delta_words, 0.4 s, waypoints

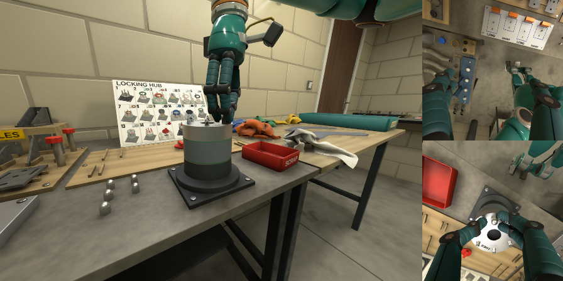R 30 19 276, 0 100 0, -46 0 -89, 18, tips 0 -18 146, 12 17 147, -12 16 146. L -460 -242 -172, 0 100 0, 77 0 64, 126, tips 0 75 145, 12 -74 147, -12 -74 147. Base. Head -40 15. Camera 1020, 0 26 97, 100 0 0

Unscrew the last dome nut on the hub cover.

R right 1 near 2 cw 54 open 1t500499500i500501500m500500500 L right 0 B500500500
